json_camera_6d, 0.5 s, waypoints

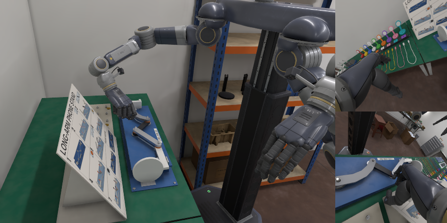R -184 31 1022, -6 88 47, 85 29 -43, 22, tips 17 21 107, 16 73 108, 6 44 75, -10 40 66, -21 39 59. L 249 113 536, -6 88 47, 86 -19 47, 96, tips 15 12 123, 21 -106 124, 4 -106 125, -13 -107 122, -28 -104 102. Base. Camera 613, 6 -88 -47
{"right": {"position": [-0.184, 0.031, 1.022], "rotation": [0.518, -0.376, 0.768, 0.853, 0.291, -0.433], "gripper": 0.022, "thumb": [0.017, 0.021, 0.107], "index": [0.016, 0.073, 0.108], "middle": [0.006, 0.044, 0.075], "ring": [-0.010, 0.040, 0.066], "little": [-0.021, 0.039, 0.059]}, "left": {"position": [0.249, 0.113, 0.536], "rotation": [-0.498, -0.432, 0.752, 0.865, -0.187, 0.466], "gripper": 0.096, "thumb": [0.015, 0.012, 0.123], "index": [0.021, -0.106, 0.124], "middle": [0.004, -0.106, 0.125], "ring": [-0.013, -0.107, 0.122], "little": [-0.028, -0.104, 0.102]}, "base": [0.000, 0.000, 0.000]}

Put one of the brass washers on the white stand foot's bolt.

{"right": {"position": [-0.247, 0.023, 1.079], "rotation": [0.976, -0.048, 0.213, 0.210, 0.469, -0.858], "gripper": 0.017, "thumb": [0.017, 0.025, 0.106], "index": [0.017, 0.068, 0.108], "middle": [0.006, 0.044, 0.074], "ring": [-0.010, 0.040, 0.066], "little": [-0.021, 0.039, 0.060]}, "left": {"position": [0.248, 0.112, 0.536], "rotation": [-0.498, -0.431, 0.752, 0.865, -0.188, 0.466], "gripper": 0.096, "thumb": [0.015, 0.012, 0.123], "index": [0.021, -0.106, 0.124], "middle": [0.004, -0.106, 0.125], "ring": [-0.013, -0.107, 0.122], "little": [-0.028, -0.104, 0.102]}, "base": [0.000, 0.000, 0.000]}
